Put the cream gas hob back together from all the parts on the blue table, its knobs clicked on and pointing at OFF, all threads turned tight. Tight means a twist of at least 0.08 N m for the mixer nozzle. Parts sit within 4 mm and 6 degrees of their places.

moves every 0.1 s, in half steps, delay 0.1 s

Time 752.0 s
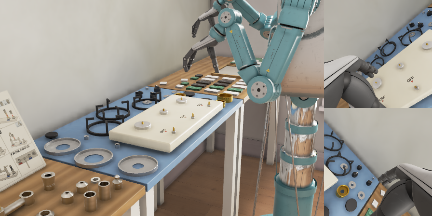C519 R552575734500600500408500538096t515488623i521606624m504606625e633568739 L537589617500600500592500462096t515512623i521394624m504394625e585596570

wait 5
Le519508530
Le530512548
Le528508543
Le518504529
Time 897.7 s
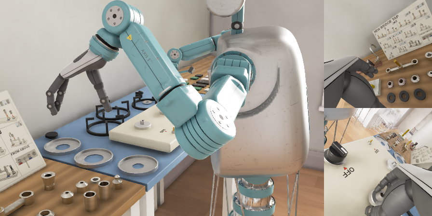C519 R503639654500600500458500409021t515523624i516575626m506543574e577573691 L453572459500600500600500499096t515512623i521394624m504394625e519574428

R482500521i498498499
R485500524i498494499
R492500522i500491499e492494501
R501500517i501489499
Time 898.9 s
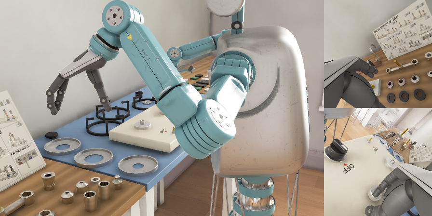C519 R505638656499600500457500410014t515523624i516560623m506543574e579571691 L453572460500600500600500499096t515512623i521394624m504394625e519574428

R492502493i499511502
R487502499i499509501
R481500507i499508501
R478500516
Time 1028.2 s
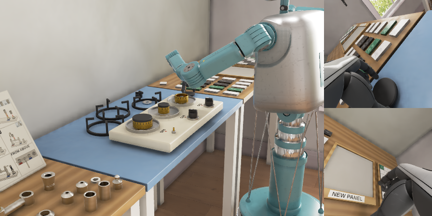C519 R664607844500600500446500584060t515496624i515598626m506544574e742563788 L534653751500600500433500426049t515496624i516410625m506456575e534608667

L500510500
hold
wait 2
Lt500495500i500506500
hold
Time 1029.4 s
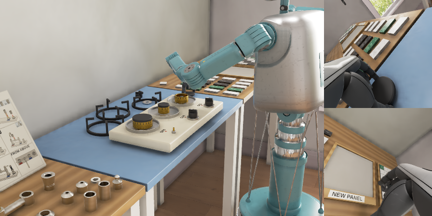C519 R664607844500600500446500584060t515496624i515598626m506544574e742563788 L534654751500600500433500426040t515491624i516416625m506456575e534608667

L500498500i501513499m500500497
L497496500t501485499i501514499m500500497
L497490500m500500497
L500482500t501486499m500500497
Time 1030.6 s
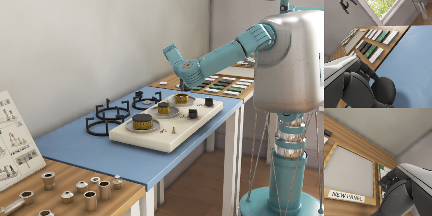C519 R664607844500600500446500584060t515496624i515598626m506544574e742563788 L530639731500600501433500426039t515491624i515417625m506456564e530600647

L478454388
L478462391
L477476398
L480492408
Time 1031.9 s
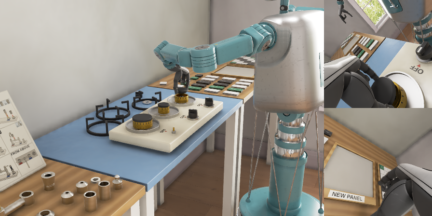C519 R664607844500600500446500584060t515496624i515598626m506544574e742563788 L521630689500600500433500426039t515491624i515417625m506455564e538578612

L503520500
L501516498
L500512500
L500510500
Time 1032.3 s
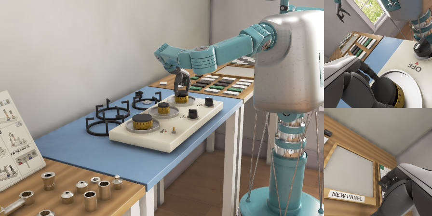C519 R664607844500600500446500584060t515496624i515598626m506544574e742563788 L521634689500600500432500426039t515491624i515417625m506455564e538580613

hold
hold
L500500500
hold
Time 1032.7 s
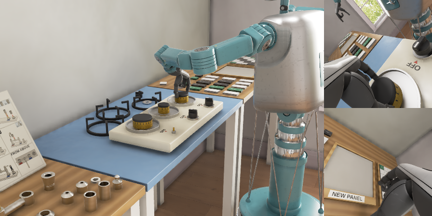C519 R664607844500600500446500584060t515496624i515598626m506544574e742563788 L521635689500600500432500426040t515491624i515417625m506455564e538580613

hold
Lt500493500i501507500
Lt500499500i500500501
Lt500501500i500499500
Lt500502500i500499500
Lt500502500i500498500
Lt500503500i500497500
Lt500505500i500495500m500501504
Lt500503500m500500506
Lm500500506
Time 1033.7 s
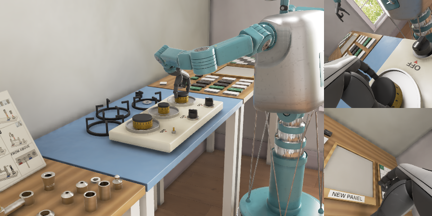C519 R664607844500600500446500584060t515496624i515598626m506544574e742563788 L521635689500600500432500426047t515495624i515412626m506456564e538580613

Lm500500506
Lm500501505
L500498500
L500496500
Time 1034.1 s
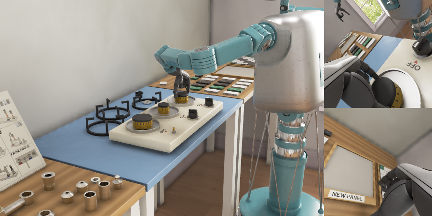C519 R664607844500600500446500584060t515496624i515598626m506544574e742563788 L521635689500600500432500426049t515497624i515410626m506456573e538580613

L500492500
L500486500
L500480500
L495472496500492500500
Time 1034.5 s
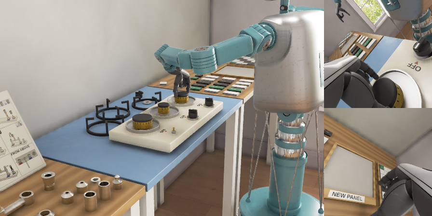C519 R664607844500600500446500584060t515496624i515598626m506544574e742563788 L521633689499600500432500426048t515497624i515410626m506457574e538579613

L491464489500476500500
L482452481500458500500
L476436473501444498500
L471424469501434498500e545390460
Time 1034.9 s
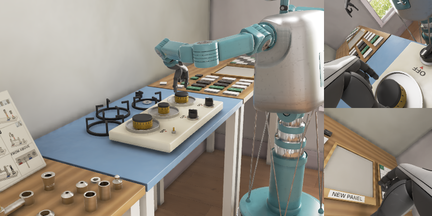C519 R664607844500600500446500584060t515496624i515598626m506544574e742563788 L519626687499600500445499416048t515497624i515410626m506457574e540571609

L468418467500428500500
L465414464500424500500
L465414464500424500500
L465414464500424500500
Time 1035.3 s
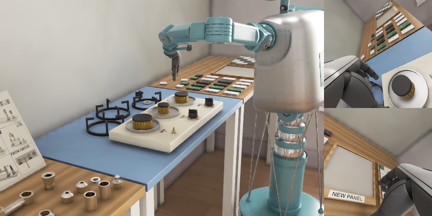C519 R664607844500600500446500584060t515496624i515598626m506544574e742563788 L512607679500600499501499400048t515497624i515410626m506457574e555544600

L466414465501424498500
L466414465501424498500e568402517
L466414465500424500500e567400532
L469418468499428502500e558420534
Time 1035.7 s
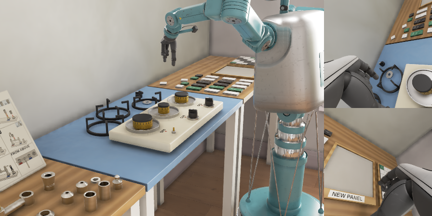C519 R664607844500600500446500584060t515496624i515598626m506544574e742563788 L505588672501600500553500415048t515497624i515410626m506457574e568524603

L471428472500436500500e543446527
L476442476500448500500e525466520
L482456481500460500500e516480512
L489472488500474500500e508490507
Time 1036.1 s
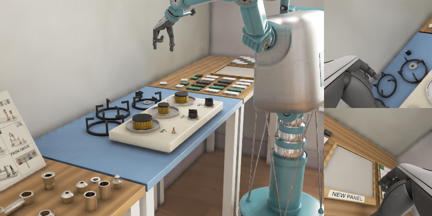C519 R664607844500600500446500584060t515496624i515598626m506544574e742563788 L499575666500600500582500442048t515497624i515410626m506457574e574516607

hold
hold
hold
hold
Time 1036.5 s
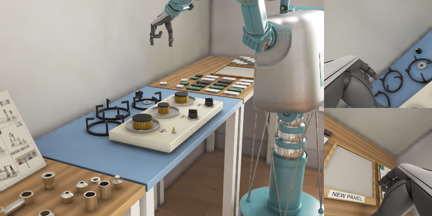C519 R664607844500600500446500584060t515496624i515598626m506544574e742563788 L498572665500600500588500452048t515497624i515410626m506457574e575515608

hold
R496498502
R490496505503496500500
R481494513507490498500e491494513
R470492516510486498500e484488521
R456492520511482499500e477490530
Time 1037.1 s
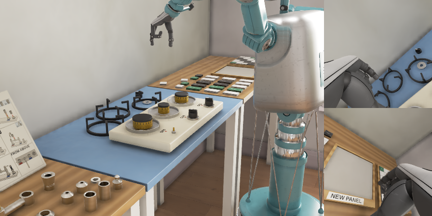C519 R661606846500600503442498581060t515496624i515598626m506544574e739561791 L498572665500600500588500452048t515497624i515410626m506457574e575515608

R445492524511478499500e471492536
R432494523513476501500e462502544
R423498521513474503500e459510544
R418500518515472508500e457514540
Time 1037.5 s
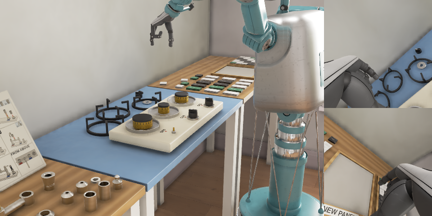C519 R649604851499599512430491571060t515496624i515598626m506544574e732562800 L498572665500600500588500452048t515497624i515410626m506457574e575515608

R416506514512472511500e457526540
R416514511509474514500
R419518511508476515500
R430522510507480517500e466546521
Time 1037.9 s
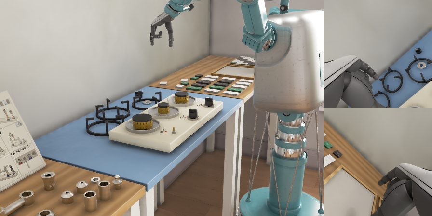C519 R633606854490598518419482556060t515496624i515598626m506544574e725566806 L498572665500600500588500452048t515497624i515410626m506457574e575515608

R443526511505486518500e475560513
R457532513503490518500e479566506
R470532516503494518500e486560498
R483532517501498517500e494554492
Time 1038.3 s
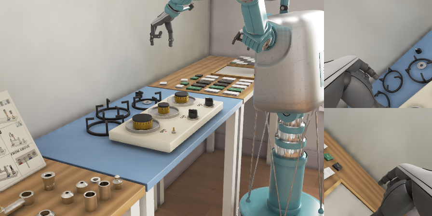C519 R620611856477595519416470546060t515496624i515598626m506544574e719578810 L498572665500600500588500452048t515497624i515410626m506457574e575515608

R493532518501502514500e495548490
R500528516502504510500e498540490
R504522514502504507500e498532490
R505516510500502506500e499522492
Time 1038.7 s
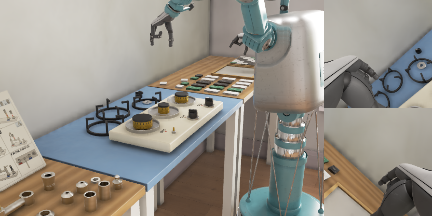C519 R617617860467592520420461546060t515496624i515598626m506544574e717588808 L498572665500600500588500452048t515497624i515410626m506457574e575515608

R503508505
hold
hold
hold
B500502503
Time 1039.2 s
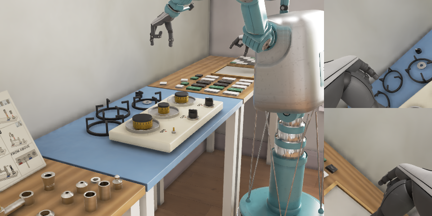C519 R618619861465591521421459546060t515496624i515598626m506544574e717591807 L498572665500600500588500452048t515497624i515410626m506457574e575515608

B501505510
B503510520
B504515530
B504520539
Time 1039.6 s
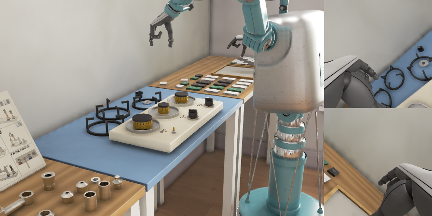C519 R608619858464591519419459543060t515496624i515598626m506544574e707591808 L497572657500600499590500456048t515497624i515410626m506457574e576515602

B504524547
B505527555
B506530562
B507533567
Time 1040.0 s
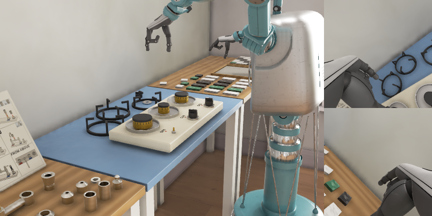C519 R579619845462591514415459532060t515496624i515598626m506544574e687591809 L495572631500600500595500468048t515497624i515410626m506457574e580515588

B507536571
B506538575
B506540578
B507540580
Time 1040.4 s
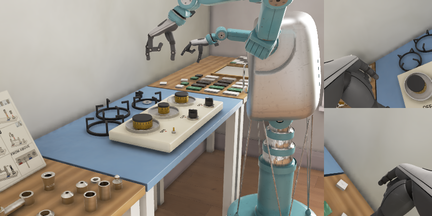C519 R535619815460591506410459513060t515496624i515598626m506544574e648591803 L498572589500600500599500489048t515497624i515410626m506457574e591515565

B507540580
B507539579
B506538576
B506536573
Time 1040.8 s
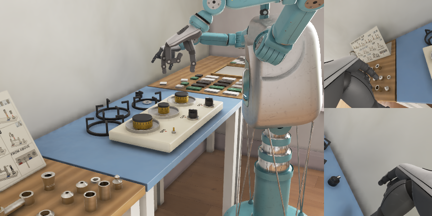C519 R494619771460591496409460491060t515496624i515598626m506544574e606591787 L514572542500600500599500513048t515497624i515410626m506457574e610515542

B506534569
B506532563
B506529557
B505525550
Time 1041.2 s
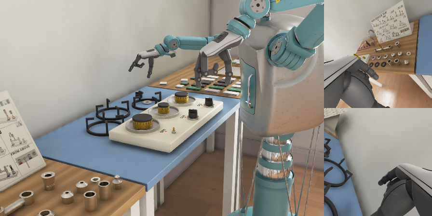C519 R466619721462591487414460470060t515496624i515598626m506544574e569591760 L539572503500600500593500536048t515497624i515410626m506457574e634515524

B504520542
B503516533
B503512524
B502507514
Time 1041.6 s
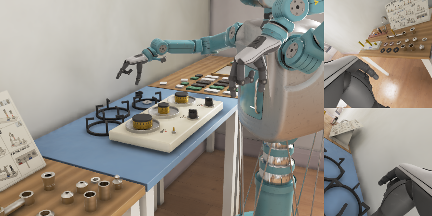C519 R457619693464591482418459459060t515496624i515598626m506544574e555591746 L555572485500600500588500547048t515497624i515410626m506457574e646515518

hold
hold
hold
hold
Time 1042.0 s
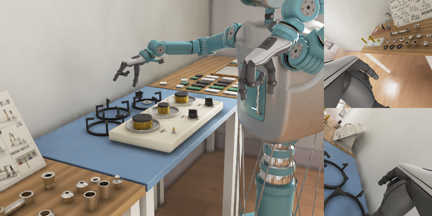C519 R456619689464591481419459458060t515496624i515598626m506544574e555591745 L557572484500600500588500548048t515497624i515410626m506457574e647515518

hold
hold
R500502500
R500514500t500506500i500495500
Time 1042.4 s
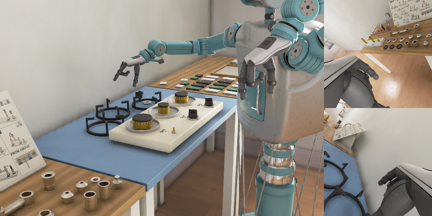C519 R456619689464591481419459458060t515496624i515598626m506544574e555591745 L557572484501600500588500548048t515497624i515410626m506457574e646515518

R500530500500502500500t500512500i500489500
R498550499t500511500i500490500
R498560499500504500500t500511500i500490500
R497558500t500510500i500490500
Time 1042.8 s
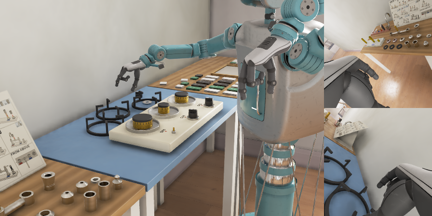C519 R455627689464591482418459459043t515507625i515587626m506544574e555594744 L557572484501600500588500548048t515497624i515410626m506457574e646515518

R500546500500502500500t500502500i500498500
R500526500i500501500
Rt500502500i500497500
Ri500496500
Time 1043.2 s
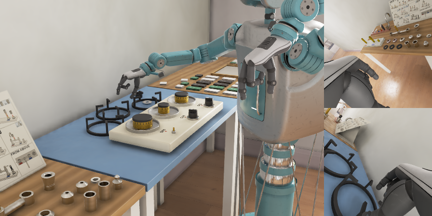C519 R455635689463591482418459460036t515512625i515582626m506544574e556599742 L557572483501600500588500548048t515497624i515410626m506457574e646515518

Rt500504500
Rt500504499i500496499
R500502500t500501500i500499500
R500508500
R500520500i500501500
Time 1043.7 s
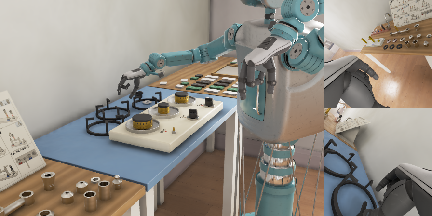C519 R455635689463591482418459460029t516516624i515577625m506544574e556599742 L557572483500600500588500548048t515497624i515410626m506457574e646515518

R498532499
R500538500
R499534502
R500526500
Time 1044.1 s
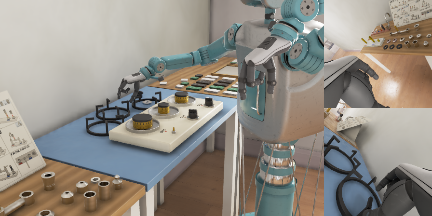C519 R455642689463591482418459460030t515515625i515577625m506544574e556603740 L557572483501600500588500548048t515497624i515410626m506457574e646515518

R500518500
R500512500
hold
hold
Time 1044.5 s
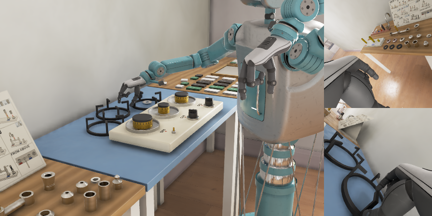C519 R455645689463591482418459460030t515515625i515578625m506544574e556604740 L557572483501600500588500548048t515497624i515410626m506457574e646515518

hold
Rt500506500i500495500
hold
Ri500495500
Rt500501500i500495500
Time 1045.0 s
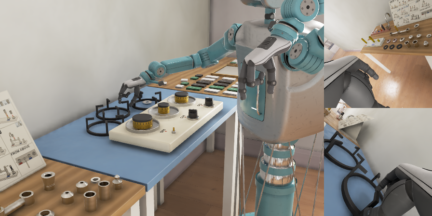C519 R455645689463591482418459460024t515519625i515573625m506544574e556604740 L557572483501600500588500548048t515497624i515410626m506457574e646515518

Rt500499500i500495500
Rt500501500i500499500
Rt500508499i500495499m500500499
Rt501514497i501489497m500500497
Rt501517496i502486496
Rm500500497
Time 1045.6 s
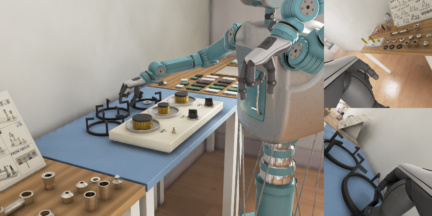C519 R455645689463591482418459460020t515522624i515570625m506544572e556604740 L557572484501600500588500548048t515497624i515410626m506457574e646515518

R500496500t501516497i502485497m500500497
R500492500t501515497m500500497
R504480501499498502500i501484496m500500497
R510464506499492502500
R519444511499482502500m500500497
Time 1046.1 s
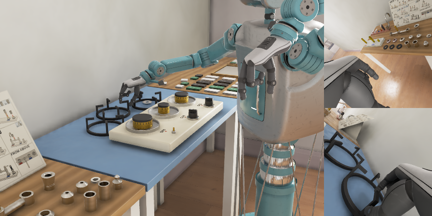C519 R455644689464592482418460460020t515522624i516570626m506544568e556603740 L557572484501600500588500548048t515497624i515410626m506457574e646515518

R525426517499474502500
R533420520499470502500m500500497e514414536
R540432521499466502500e523454523
R550448522499458502500e531492514
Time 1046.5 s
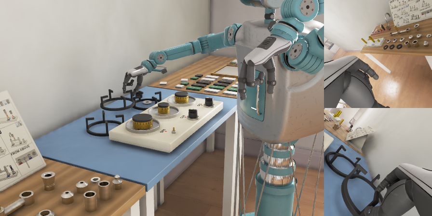C519 R460631693467592477425460447020t515521624i515570625m507544565e558586748 L557572484501600500588500548048t515497624i515410626m506457574e646515518

R563458528497446503500m500501499e530522505
R579464531496436502500e527536500
R593466533496430502500e521530497
R601468530496430502500e514516499
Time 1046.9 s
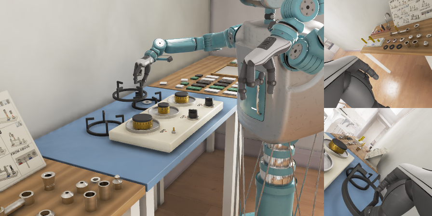C519 R476621698479591465454459421021t516521624i515570625m507545563e564589749 L557572484500600500588500548048t515497624i515410626m506457574e647515518

R607472524496432502500e511504502
R606480518497436500500
R604492514498440499500
R596512512497446497500
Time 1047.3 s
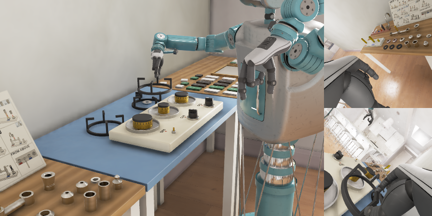C519 R498616703496591458495458410021t515521624i515570625m507545563e567590750 L557572484501600500588500548048t515497624i515410626m506457574e646515518

R581534510497456497500e517514499
R564546506497466497500e514504502
R547544504500476497500e510504501
R530530502500486497500e506506500
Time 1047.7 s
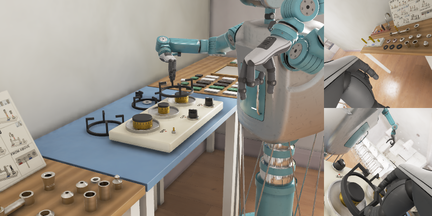C519 R512622704508590458519457412021t515521624i515570625m507545563e570592750 L557572484500600500588500548048t515497624i515410626m506457574e646515518

R514514502498494499500e503504500
hold
Rt500516497
hold
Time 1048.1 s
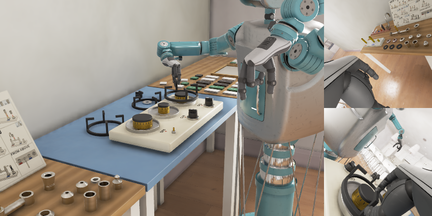C519 R516626704511590459525457413021t515521624i515570625m507545563e571593750 L557572484501600500588500548048t515497624i515410626m506457574e646515518

R500498500497500497500
R500504500497498497500
R502512501497496500500
R502518501
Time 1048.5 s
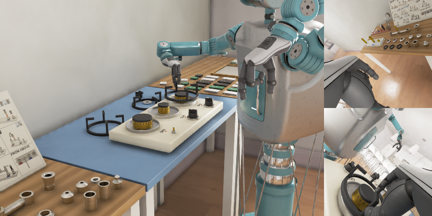C519 R516627704513590458525456414021t514521624i515570625m507545563e570593750 L557572484501600500588500548048t515497624i515410626m506457574e646515518

R500518500
R500516500
R500514500
R500512500
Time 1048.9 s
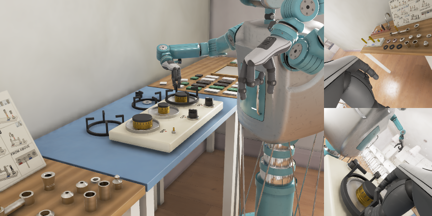C519 R516631704512590458526456414021t514521624i515570625m507545563e570594749 L557572484501600500588500548048t515497624i515410626m506457574e646515518

R500508500
R502504501
hold
hold
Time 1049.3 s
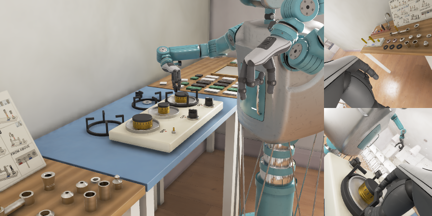C519 R517633704512590458526456414021t514521624i515570625m507545563e570594749 L557572484501600500588500548048t515497624i515410626m506457574e646515518

hold
R501500498t501509498i501492498
Rt500501500i500499500
Rt500499500i500501500
Rt500498500i500501500
Rt500498500i500502500
Rt500498500i500502500
Rt501495500i501506500m500499504
Rt501496500m500500506
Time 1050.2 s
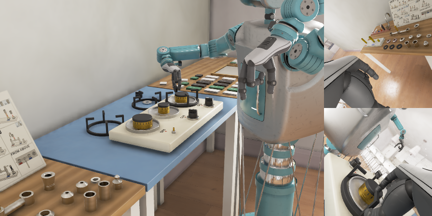C519 R517633704513590458526456414026t514518624i514574626m507545563e570595749 L557572483501600500588500548048t515497624i515410626m506457574e646515518

Rt501498500i500503500m500500506
Rm500500506
Rt500501500m500499505
hold
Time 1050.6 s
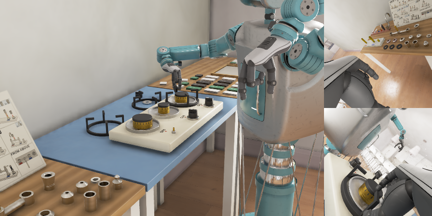C519 R517633704513590458526456414031t515515624i515578626m507544571e570595749 L557572483501600500588500548048t515497624i515410626m506457574e646515518

R499496502m500500502
R499494502
R500486500
R501478498
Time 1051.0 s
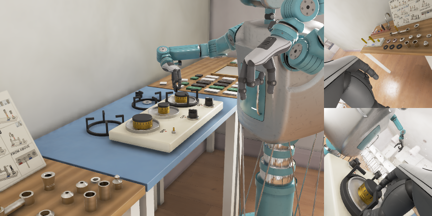C519 R517632704513590458526456414030t515516624i515578626m506544574e570594749 L557572483501600500588500548048t515497624i515410626m506457574e646515518

R499472502501502498500
R496468505501508498500
R491474508500516500500
R484490515500528500500e526508501
